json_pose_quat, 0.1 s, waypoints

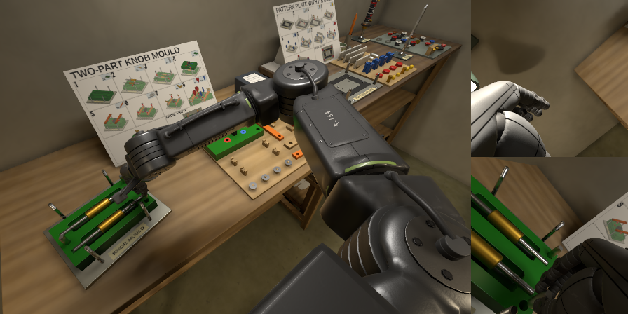R 514 -67 87, 1 -1 -100, 97 25 1, 4, tips 12 30 104, 20 46 105, 5 48 105, -9 36 47, -18 35 42. L 477 344 345, 0 0 -100, -100 0 0, 81, tips 13 10 103, 18 -89 104, 3 -90 105, -11 -90 102, -24 -88 86. Base. Head -38 46. Camera 117 -49 538, 55 -43 -72, -62 -78 0
{"right": {"position": [0.514, -0.067, 0.087], "rotation": [0.006, 0.611, 0.792, -0.001], "gripper": 0.004, "thumb": [0.012, 0.030, 0.104], "index": [0.020, 0.046, 0.105], "middle": [0.005, 0.048, 0.105], "ring": [-0.009, 0.036, 0.047], "little": [-0.018, 0.035, 0.042]}, "left": {"position": [0.477, 0.344, 0.345], "rotation": [0.001, 0.707, -0.707, 0.000], "gripper": 0.081, "thumb": [0.013, 0.010, 0.103], "index": [0.018, -0.089, 0.104], "middle": [0.003, -0.090, 0.105], "ring": [-0.011, -0.090, 0.102], "little": [-0.024, -0.088, 0.086]}, "base": [0.000, 0.000, 0.000], "head": [-0.669, 0.797]}

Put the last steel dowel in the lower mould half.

{"right": {"position": [0.514, -0.066, 0.085], "rotation": [0.006, 0.610, 0.793, 0.001], "gripper": 0.000, "thumb": [0.014, 0.040, 0.100], "index": [0.019, 0.042, 0.103], "middle": [0.005, 0.042, 0.103], "ring": [-0.008, 0.036, 0.047], "little": [-0.018, 0.034, 0.043]}, "left": {"position": [0.477, 0.342, 0.345], "rotation": [0.000, 0.707, -0.707, 0.000]}, "head": [-0.652, 0.797]}
